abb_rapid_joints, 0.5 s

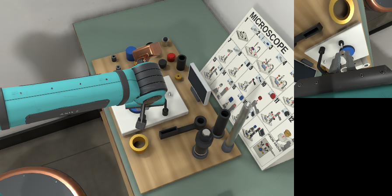R joints -16 -8 113 20 71 -78, 541 215 102, -2 33 -94, -100 2 3, 17. Camera 488 -284 864, 8 57 -82, 99 -14 -1
MoveAbsJ [-16.4,-8.1,113.3,19.7,71.1,-77.9], vmax, fine, tool0;
g_MoveTo 16.5;

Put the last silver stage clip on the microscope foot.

MoveAbsJ [-16.1,-8.0,114.8,20.6,69.4,-82.5], vmax, fine, tool0;
g_MoveTo 0.0;
